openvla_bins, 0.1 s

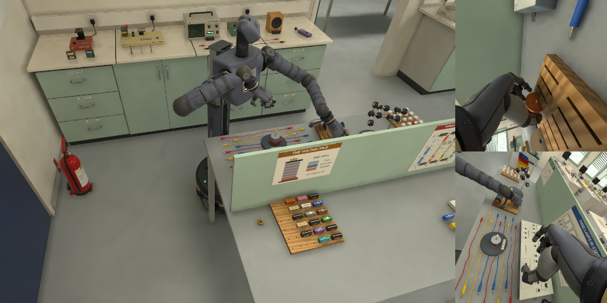R 175 -226 1511, -2 63 77, 99 12 -7, 40, tips 15 9 116, 15 85 117, 7 43 74, -10 40 66, -22 39 60. L 687 -66 1811, 67 47 58, -12 -70 70, 37, tips 15 -11 124, 15 -83 125, 6 -44 74, -10 -40 66, -22 -39 60. Base. Camera 1238, 3 -71 -70

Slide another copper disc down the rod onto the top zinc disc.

128 128 128 128 128 128 107 128 128 128 128 128 128 128 128 128 128 128 128 128 128 128 128 129 129 128 127 128 78 128 128 128 128 128 128 128 128 128 128 128 128 128 128 128 128 128 128
